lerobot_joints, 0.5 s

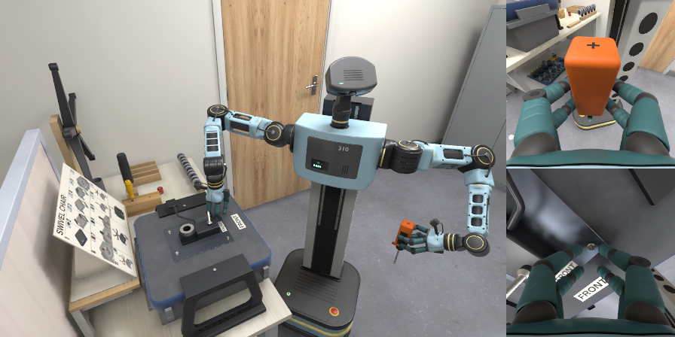R joints 32 99 -42 128 -90 78 26, 342 -374 883, 0 0 -100, -99 -11 0, 21, tips 18 -19 131, 19 18 131, -19 17 131, -19 -18 131. L joints 94 126 -137 114 128 -87 -40, 114 309 820, -20 -90 -40, -98 22 0, 35, tips 18 27 130, 19 -24 130, -19 -25 130, -19 26 131. Torso joints 646. Base. Camera 1077 141 1635, -77 -37 -52, -43 90 -2
{"right_j1.pos": 32.5, "right_j2.pos": 99.2, "right_j3.pos": -42.0, "right_j4.pos": 128.0, "right_j5.pos": -89.6, "right_j6.pos": 77.9, "right_j7.pos": 26.1, "right_grip.pos": 19, "right_thumb_x.pos": 18.5, "right_thumb_y.pos": -18.5, "right_thumb_z.pos": 131.4, "right_index_x.pos": 18.6, "right_index_y.pos": 18.5, "right_index_z.pos": 131.5, "right_middle_x.pos": -18.6, "right_middle_y.pos": 17.5, "right_middle_z.pos": 131.0, "right_ring_x.pos": -18.6, "right_ring_y.pos": -18.0, "right_ring_z.pos": 130.9, "left_j1.pos": 94.3, "left_j2.pos": 126.4, "left_j3.pos": -137.0, "left_j4.pos": 114.1, "left_j5.pos": 128.4, "left_j6.pos": -87.1, "left_j7.pos": -40.2, "left_grip.pos": 31, "left_thumb_x.pos": 18.4, "left_thumb_y.pos": 27.0, "left_thumb_z.pos": 130.4, "left_index_x.pos": 18.6, "left_index_y.pos": -24.3, "left_index_z.pos": 129.8, "left_middle_x.pos": -18.6, "left_middle_y.pos": -25.3, "left_middle_z.pos": 129.9, "left_ring_x.pos": -18.6, "left_ring_y.pos": 26.0, "left_ring_z.pos": 130.8, "t1.pos": 646.0, "forward.pos": 0.0, "left.pos": 0.0, "turn_left.pos": 0.0}

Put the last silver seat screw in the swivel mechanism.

{"right_j1.pos": 33.9, "right_j2.pos": 100.3, "right_j3.pos": -39.8, "right_j4.pos": 128.9, "right_j5.pos": -87.3, "right_j6.pos": 80.8, "right_j7.pos": 40.8, "right_grip.pos": 19, "right_thumb_x.pos": 18.5, "right_thumb_y.pos": -18.5, "right_thumb_z.pos": 131.5, "right_index_x.pos": 18.6, "right_index_y.pos": 18.5, "right_index_z.pos": 131.5, "right_middle_x.pos": -18.6, "right_middle_y.pos": 17.8, "right_middle_z.pos": 131.1, "right_ring_x.pos": -18.6, "right_ring_y.pos": -18.7, "right_ring_z.pos": 130.9, "left_j1.pos": 91.6, "left_j2.pos": 134.6, "left_j3.pos": -115.9, "left_j4.pos": 120.4, "left_j5.pos": 139.4, "left_j6.pos": -92.1, "left_j7.pos": -23.6, "left_grip.pos": 18, "left_thumb_x.pos": 18.4, "left_thumb_y.pos": -0.9, "left_thumb_z.pos": 119.4, "left_index_x.pos": 21.6, "left_index_y.pos": 14.8, "left_index_z.pos": 108.8, "left_middle_x.pos": -15.6, "left_middle_y.pos": 15.7, "left_middle_z.pos": 106.9, "left_ring_x.pos": -15.6, "left_ring_y.pos": -13.1, "left_ring_z.pos": 111.7, "t1.pos": 646.1, "forward.pos": 0.1, "left.pos": 0.2, "turn_left.pos": 0.0}
